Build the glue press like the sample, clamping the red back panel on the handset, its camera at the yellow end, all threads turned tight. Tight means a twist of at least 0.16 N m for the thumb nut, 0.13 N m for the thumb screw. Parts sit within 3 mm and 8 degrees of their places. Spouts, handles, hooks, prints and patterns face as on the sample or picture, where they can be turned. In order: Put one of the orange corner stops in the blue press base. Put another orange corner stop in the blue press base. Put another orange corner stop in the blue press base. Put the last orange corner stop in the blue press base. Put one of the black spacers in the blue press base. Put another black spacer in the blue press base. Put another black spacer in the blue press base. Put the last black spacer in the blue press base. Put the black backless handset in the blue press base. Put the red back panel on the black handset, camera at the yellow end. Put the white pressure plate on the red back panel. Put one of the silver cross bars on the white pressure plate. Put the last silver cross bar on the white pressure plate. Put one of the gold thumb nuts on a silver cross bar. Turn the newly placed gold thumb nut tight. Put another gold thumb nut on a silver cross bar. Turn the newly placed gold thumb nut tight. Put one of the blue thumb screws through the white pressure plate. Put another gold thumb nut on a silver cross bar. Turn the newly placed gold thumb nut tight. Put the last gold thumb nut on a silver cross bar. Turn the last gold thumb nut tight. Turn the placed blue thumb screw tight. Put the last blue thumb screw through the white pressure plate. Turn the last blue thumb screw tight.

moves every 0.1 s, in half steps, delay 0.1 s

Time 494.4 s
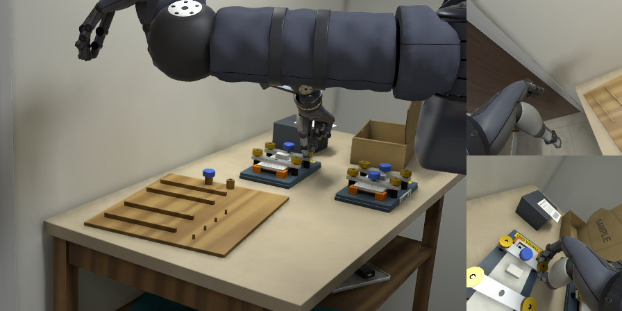C517 R553633702500600501543500590015t512531624i525558625m507563625r490542556l478542551e614553659 L460559567500600500595500470096t515512623i521394624m504394625r487393622l472396602e490539483

R503500498500530500500t510531487m498481491r500501499
R503500498499524498500
hold
hold
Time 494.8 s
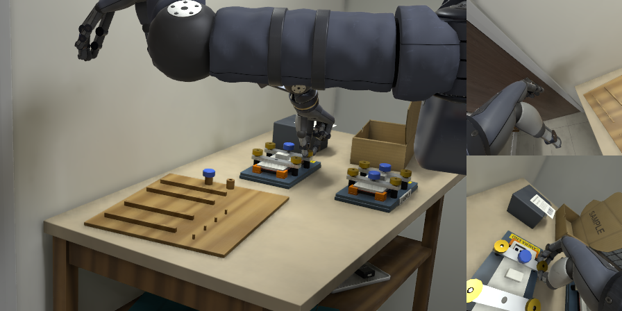C517 R553633702501600500556499583014t511531623i525558625m505562625r490543556l478542550e611555658 L460559567500600500595500470096t515512623i521394624m504394625r487393622l472396602e491539483

Rt512531487m501483492
R502498499500500500500
hold
hold
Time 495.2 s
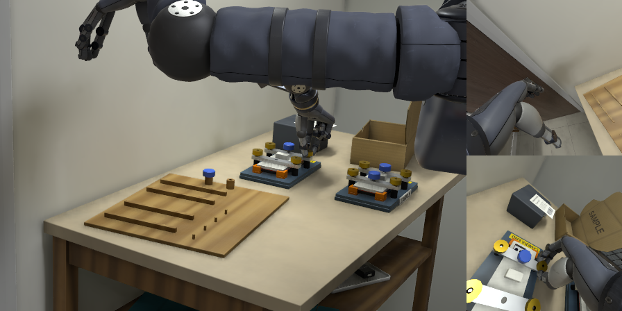C517 R554633702501600500556499583014t512531624i526558625m507562625r490543556l478542550e611555658 L461558567500600500595500470096t515512623i521394624m504394625r487393622l472396602e490539483

hold
Rt510527489i496486495m499485493
Rt505512497i498494498m499493497
Rt500499500i500501500m500501500
Rt500498500i500502500m500502500
Rt500497500i500503500m501503500
Rt501497500i500504500m500504500
Rt502491500i500512500m500510500r500499504l501498503
